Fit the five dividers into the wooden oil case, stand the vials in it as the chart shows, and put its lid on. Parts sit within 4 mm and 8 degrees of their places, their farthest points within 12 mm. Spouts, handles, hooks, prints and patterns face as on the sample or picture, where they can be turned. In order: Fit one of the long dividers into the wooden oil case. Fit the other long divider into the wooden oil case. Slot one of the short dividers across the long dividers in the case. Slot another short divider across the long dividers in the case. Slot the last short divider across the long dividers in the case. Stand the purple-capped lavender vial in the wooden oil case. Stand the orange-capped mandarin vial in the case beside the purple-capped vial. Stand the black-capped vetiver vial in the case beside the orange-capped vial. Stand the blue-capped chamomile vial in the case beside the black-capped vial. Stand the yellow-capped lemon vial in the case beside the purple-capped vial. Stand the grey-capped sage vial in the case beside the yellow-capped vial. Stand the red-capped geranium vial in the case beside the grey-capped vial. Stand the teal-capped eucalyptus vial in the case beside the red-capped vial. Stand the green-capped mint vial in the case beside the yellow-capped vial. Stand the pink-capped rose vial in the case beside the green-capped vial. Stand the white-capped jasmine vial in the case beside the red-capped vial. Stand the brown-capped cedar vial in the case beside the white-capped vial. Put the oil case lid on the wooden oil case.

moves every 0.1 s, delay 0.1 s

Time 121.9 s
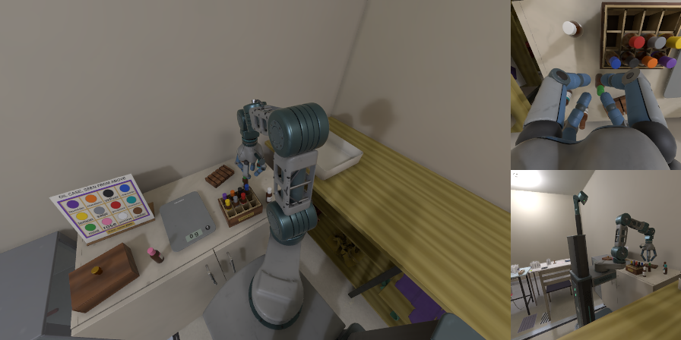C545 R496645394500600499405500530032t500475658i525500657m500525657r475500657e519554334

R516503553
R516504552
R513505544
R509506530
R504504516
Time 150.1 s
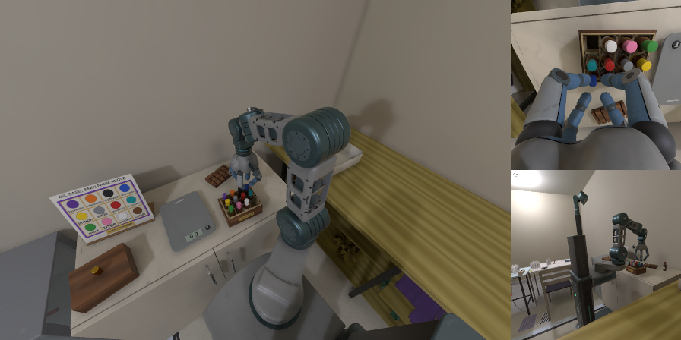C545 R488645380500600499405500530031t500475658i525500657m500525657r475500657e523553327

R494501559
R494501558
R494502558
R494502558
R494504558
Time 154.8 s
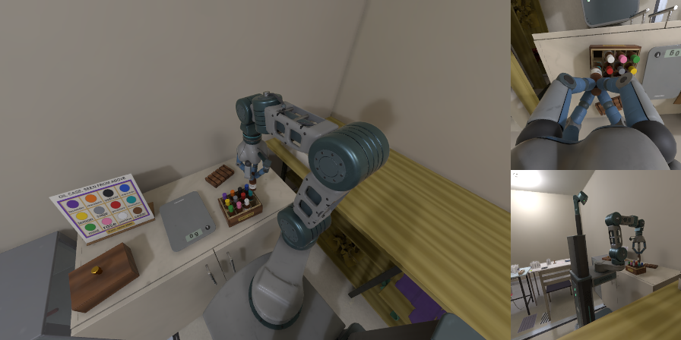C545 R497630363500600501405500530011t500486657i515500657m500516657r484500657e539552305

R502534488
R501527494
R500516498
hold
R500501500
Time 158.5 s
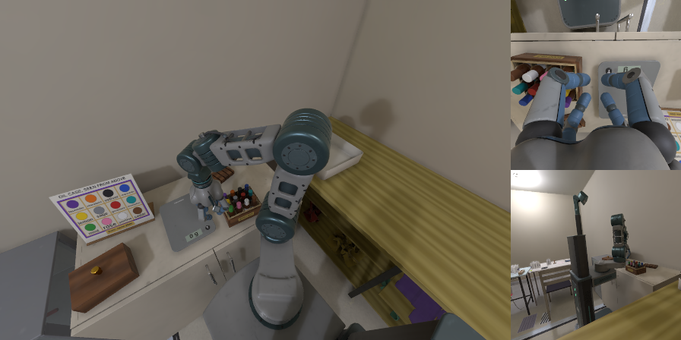C545 R454646337500600500403500523033t500474657i526500657m500526657r473500657e515552318

R451501474500497501500
R451501474500498501500
R452501474500498501500
R451501474500497501500e457506499
R452501474500497501500
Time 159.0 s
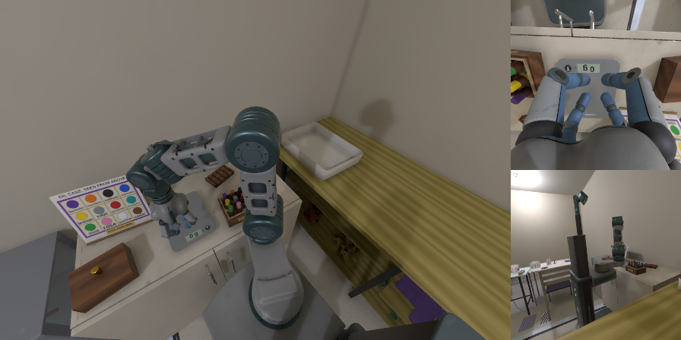C545 R428646323500600500402500519033t500474657i526500657m500526657r473500657e492553318

R453502474
R451502474500498500500
R451503474500497500500
R451502474500497501500
R452502474500497501500
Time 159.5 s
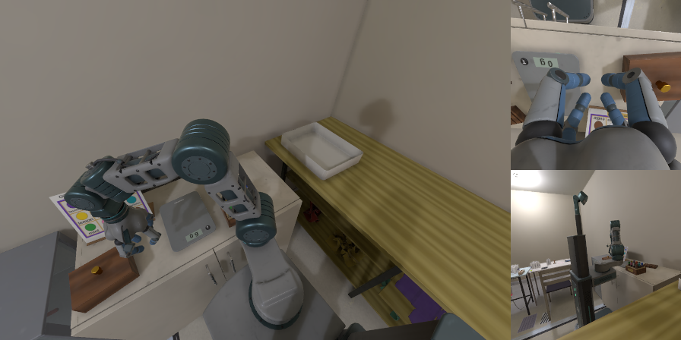C545 R403648310501600500401501514034t500474657i526500657m500526657r473500657e467558313

R451503474500498501500
R452504475500498501500
R454504475500498501500
R461504479500498501500
R473504485500498501500
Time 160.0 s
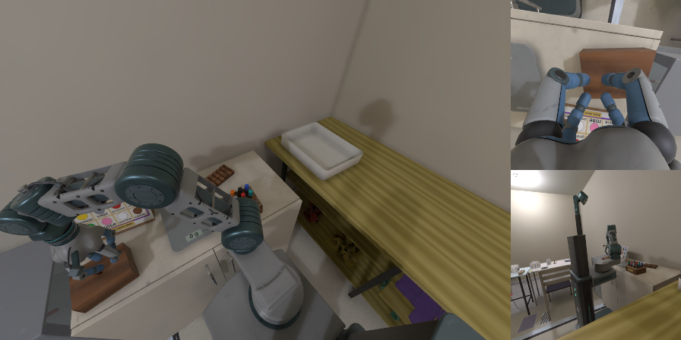C545 R376650295501600500401501510034t500474657i526500657m500526657r473500657e445567304

R485503493
R495501498
R499500500
hold
hold
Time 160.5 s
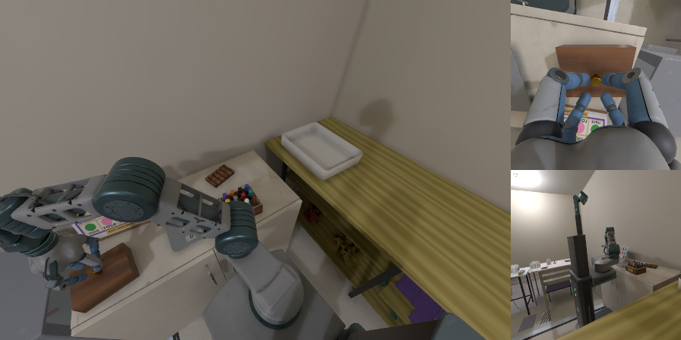C545 R372650293500600500400500509034t500474657i526500657m500526657r473500657e442569302

R500500500
R500501500
R500507499
R501513499
R501519500
R501521500t500504500i496500500m500496500r505500500
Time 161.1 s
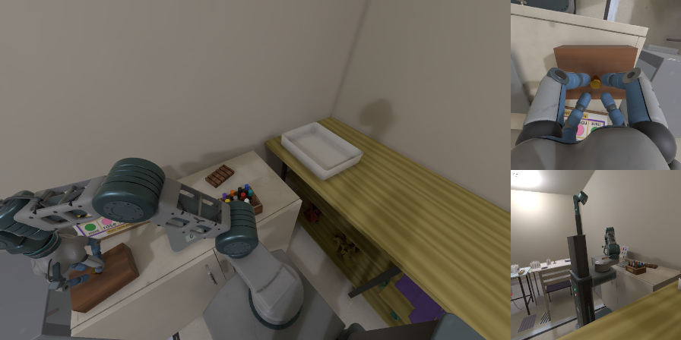C545 R372654293500600500400500509034t500474657i526500657m500526657r473500657e441570302

R500517500
R500510500m500496500
Rt500504500i496500500m500496500r505500500
R500500500i496500500m500496500r505500500
Rt500504500i496500500m500496500r505500500
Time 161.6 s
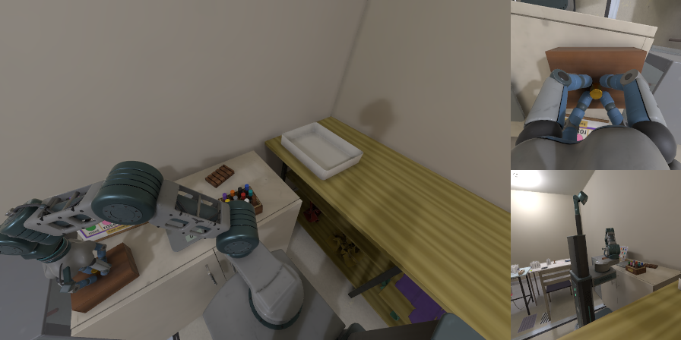C545 R372660293500600500400500509023t500479657i521500657m500521657r479500657e440571302

Rt500504500i496500500m500496500r505500500
R500500500t500504500i499500500m500495500r499500500
R500496500t500504498i492500496m500492496r509500496
R500489500t500514492i477500486m500477486r524500485
R502480501t500523485i464500475m500464474r537500474
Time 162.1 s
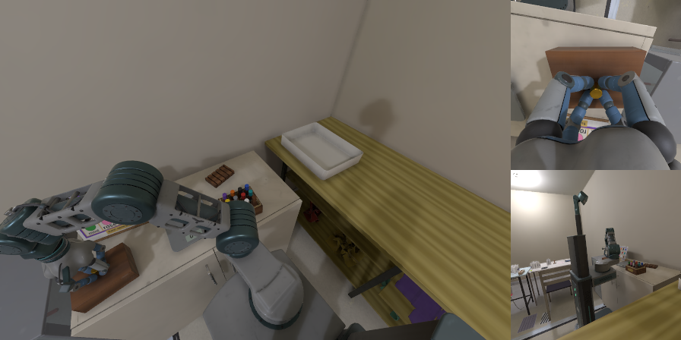C545 R372657293500600500400500509015t500483656i517500656m500517657r484500657e440570302

R507475504t500525483i462500472m500462471r539500470
R515473510500501500500t500523485i464500473m500464472r537500472
R527473517500502500500
R538475524500502500500
R543479527500502500500m500464473
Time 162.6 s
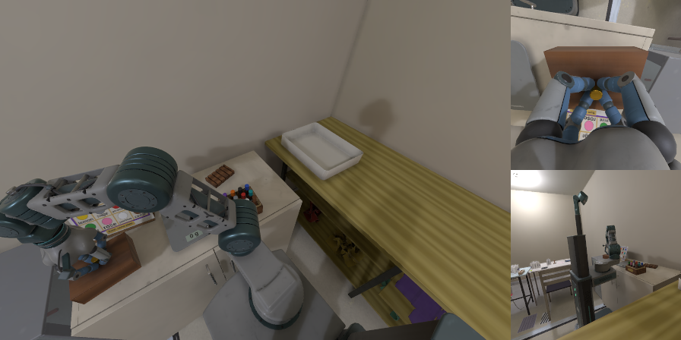C545 R383645300499600500401499511013t500484655i516500656m500516656r485500656e453562307

R545483528500503499500
R545486528500503499500
R546487529500503499500
R547489529
R547490529500502499500
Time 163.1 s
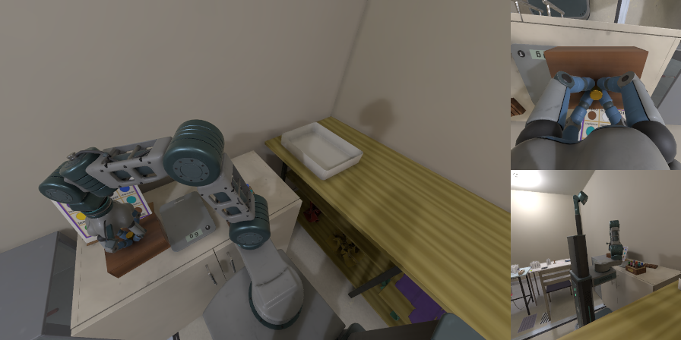C545 R409638316499600500401499516012t500484655i516500656m500516656r485500656e477555314

R546491529500503499500
R546491530500503499500
R546492530500503499500
R547493529500503500500
R547494529500503500500
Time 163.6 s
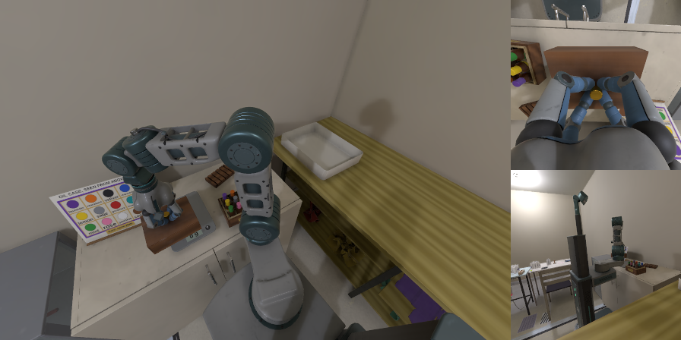C545 R433634331499600500402499521012t500484655i516500656m500516656r485500656e501552318

R547494529500502499500e540500503
R546495530500502499500
R547495530500503499500
R546496529500503499500
R546497529500503499500
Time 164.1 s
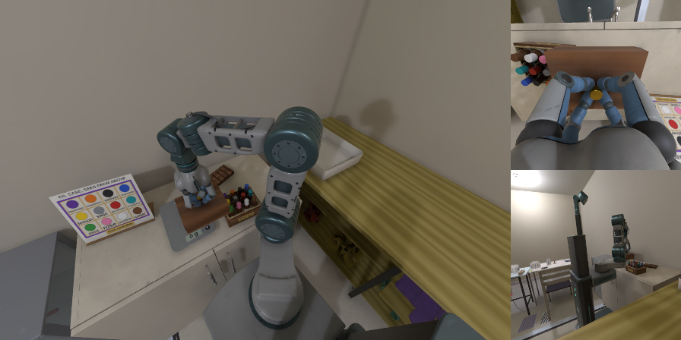C545 R456631345500600500403500525012t500484655i516500656m500516656r485500656e520552317

R547498529500503500500
R546499529500503500500
R545501528500503499500
R537503523
R525505516501501500500
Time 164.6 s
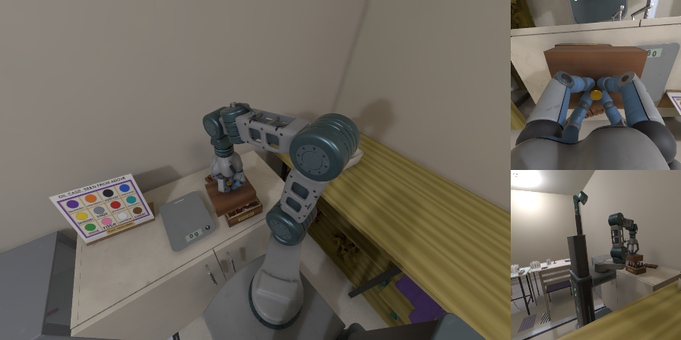C545 R479632359500600499404500530012t500484655i516500656m500516656r485500656e531552312

R513504509501501500500
R505502504
hold
hold
hold
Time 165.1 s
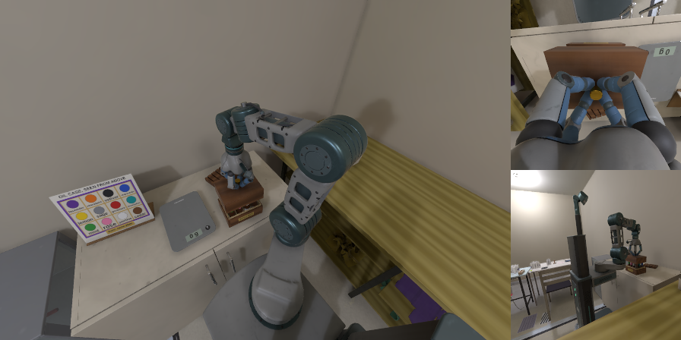C545 R482633362500600500405500530012t500484655i516500656m500516656r485500656e532552312

R500504499
R500510500
R500517500501500500500
R500520500
R500520500501500500500
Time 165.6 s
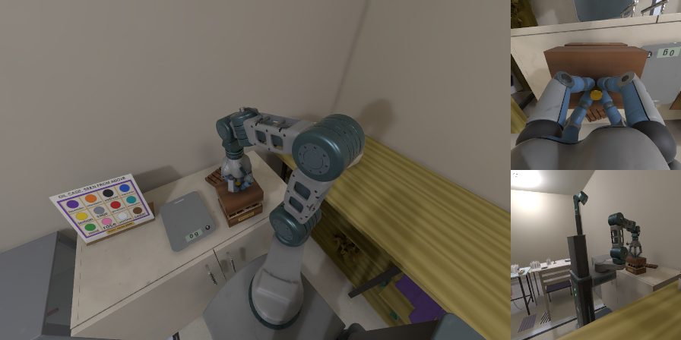C545 R482639362500600501405500530012t500484655i516500656m500516656r485500656e531552313

R499518500501500501500
R500514500
R500510500
R500508500
R500507500
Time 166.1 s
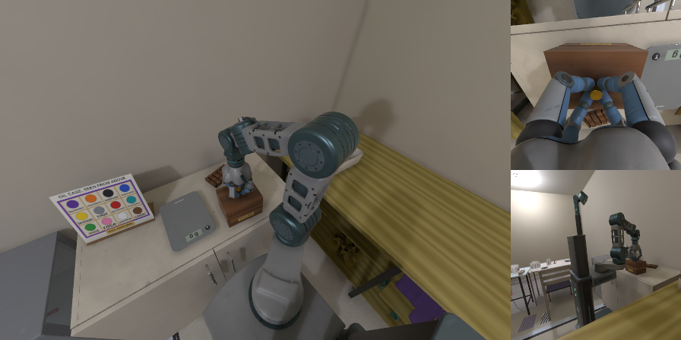C545 R482647362499600502405499530012t500484655i516500656m500516656r485500656e529552314

R500504499
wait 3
R501500500t500512494i481500489m500480488r520500489
R500499500t500501500i500500499m500499500r500500499
R500499500t500498500i502500500m500502500r498500500
R500499500t500496500i504500500m500504500r496500500
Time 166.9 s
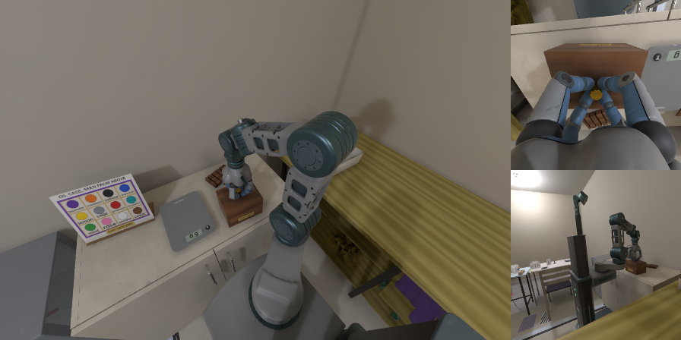C545 R482647362499600502405499530016t500483656i518500656m500518657r483500657e529552314

Rt500490500i509500500m500510500r490500500
R500499500t500488501i512500501m500512500r487500500
Rt500492501i508500501m500509501r491500501
hold
hold
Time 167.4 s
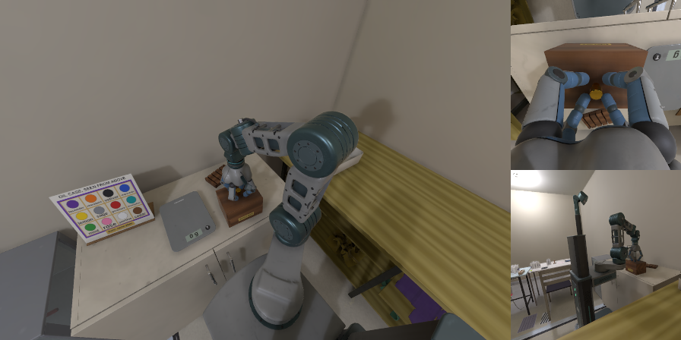C545 R482647362499600502405498530039t500471657i529500657m500529657r471500657e529552314

R500492500t500490500i510500500m500510500r490500500
R500483500t500490501i510500501r490500500
R500468499
R501457498i504500500
R502452495t500499500
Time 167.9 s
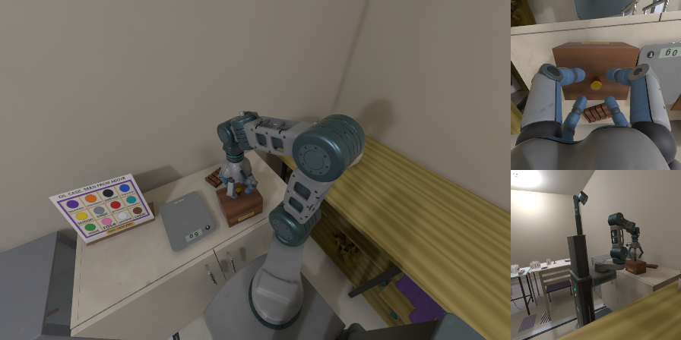C545 R482635361499600502405498530058t500461658i538500658m500539657r461500657e532552311

R504455492
R504466490
R504479490
R503491494
R501497498
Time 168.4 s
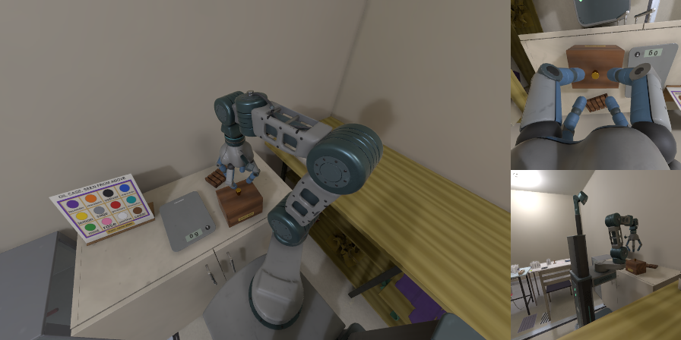C545 R484620357499600502405498530059t500461658i539500657m500539657r461500657e537553306

hold
hold
hold
hold
hold
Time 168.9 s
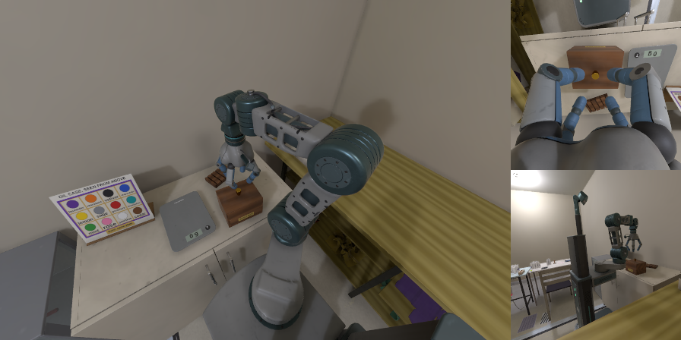C545 R484620357499600502405498530059t500461658i539500657m500539657r461500657e537553306

hold
hold
hold
hold
hold
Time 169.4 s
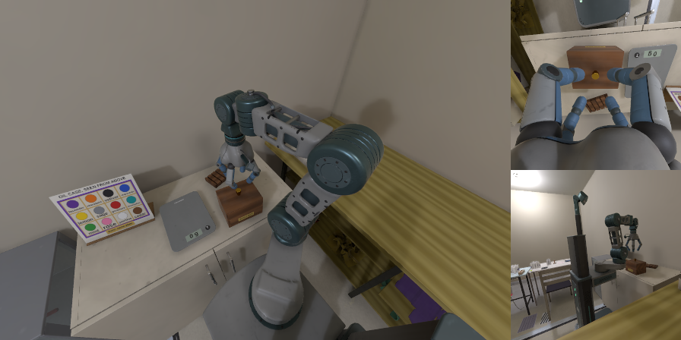C545 R484620357499600502405498530059t500461658i539500657m500539657r461500657e537553306

done
